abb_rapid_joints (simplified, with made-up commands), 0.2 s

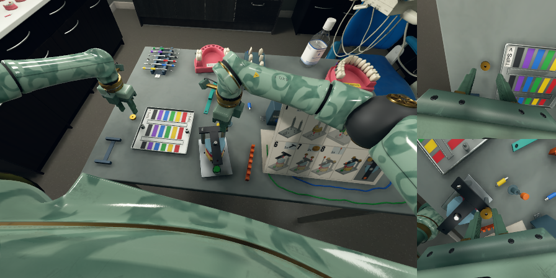R joints 76 2 -90 78 -141 105 143, 433 48 121, 0 -1 -100, 99 -17 0, 25. L joints 67 64 -86 83 104 -82 44, 447 444 64, -1 0 -100, 1 -100 0, 46. Torso joints 431. Base. Head 15 60. Camera 103 17 592, 48 13 -87, 26 -97 0
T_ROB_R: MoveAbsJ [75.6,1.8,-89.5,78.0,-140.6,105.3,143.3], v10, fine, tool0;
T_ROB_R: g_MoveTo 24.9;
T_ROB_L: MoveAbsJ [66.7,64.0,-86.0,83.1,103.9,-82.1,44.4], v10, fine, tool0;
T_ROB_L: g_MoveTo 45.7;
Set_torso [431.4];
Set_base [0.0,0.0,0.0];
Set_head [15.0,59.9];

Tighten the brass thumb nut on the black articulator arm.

T_ROB_R: MoveAbsJ [76.5,1.9,-90.8,78.1,-138.4,103.2,134.0], v30, fine, tool0;
T_ROB_R: g_MoveTo 39.9;
T_ROB_L: MoveAbsJ [66.7,64.0,-86.0,83.0,104.0,-82.1,44.3], v10, fine, tool0;
Set_base [0.0,-0.1,0.0];
